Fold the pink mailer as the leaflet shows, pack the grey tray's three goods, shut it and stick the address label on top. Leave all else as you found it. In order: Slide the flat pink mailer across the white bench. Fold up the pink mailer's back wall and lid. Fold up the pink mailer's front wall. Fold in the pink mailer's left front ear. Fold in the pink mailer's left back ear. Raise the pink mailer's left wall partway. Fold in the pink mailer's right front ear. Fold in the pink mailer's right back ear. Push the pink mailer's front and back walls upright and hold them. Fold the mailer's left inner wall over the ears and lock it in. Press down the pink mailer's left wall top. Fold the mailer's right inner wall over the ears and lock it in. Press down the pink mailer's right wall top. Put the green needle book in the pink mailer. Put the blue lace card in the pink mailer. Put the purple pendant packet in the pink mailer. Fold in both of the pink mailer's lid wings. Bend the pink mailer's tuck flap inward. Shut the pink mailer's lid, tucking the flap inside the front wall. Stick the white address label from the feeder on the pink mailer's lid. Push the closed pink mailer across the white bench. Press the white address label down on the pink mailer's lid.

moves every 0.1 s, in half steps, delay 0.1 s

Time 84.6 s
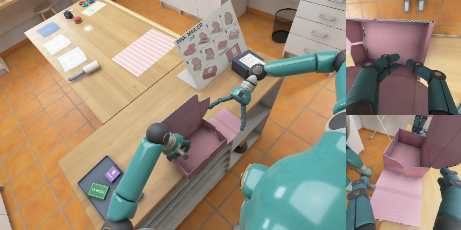C556 R525695367436549441424471558126t500418642i512581643m488580643e633649383 L477690329520596518428526436018t500518644i512482646m488482646e434654254

R533488509528482515500t500510502i500488502m500488502 L534566539511500489500t500502500
R531492509528482515500i500488500m500487500 L516580517
R529494507527484514500i500489500m500489500 L504570504
R529498507527484514500t500504500i500489500m500490500 L500544498
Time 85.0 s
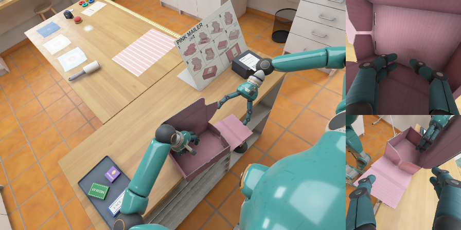C556 R532692369438554443422451540118t500431646i512566647m488565647e638644381 L485703339528593525430537439026t500522646i512479647m488479647e438665257

R527500508528482515500t500509500i500488500m500489500 L500524498
R527506506528482515500t500510500i500488500m500489500e519478488 L500516500
R525508506528482515500t500510500i500488500m500489500e519472488 L500514500
R523508508528484515500t500509500i500488500m500489500 L502514502500500498500
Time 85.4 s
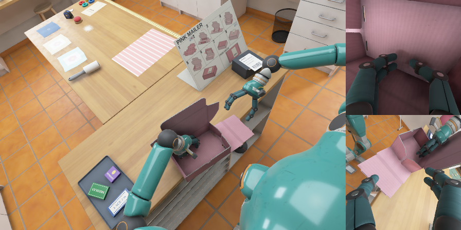C556 R538692370438559448425437518096t500439646i512552647m488552647e643639378 L485709338527593525430537439024t500521644i512479647m488479647e439668256

R523510508528484515500t500508500i500488500m500489500 L502512502t500503502
R525510506528482515500t500509500i500488500m500489500 Lt500504502
R525510506528482515500t500509499i500495500m500490500 Lt500506503
R523510506528482515500t500510500i500495500m500495500 Lt500507503
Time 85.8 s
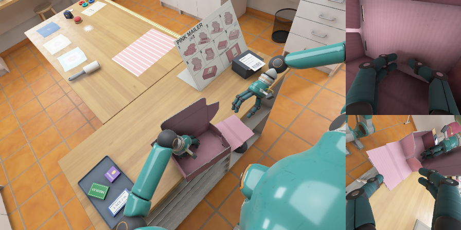C556 R543693372437562453432427495073t500449646i512539647m488539647e647633376 L485709338528593525430538439022t500519644i512479647m488479647e439668256

R523510508528484515500t500510500i500496500m500496500
R525510508528484515500t500510500 Lt500508503
R519508506521486510500t500501499m500497499 Lt500509503
R508504503511492505500t500509498i500491498m500491498
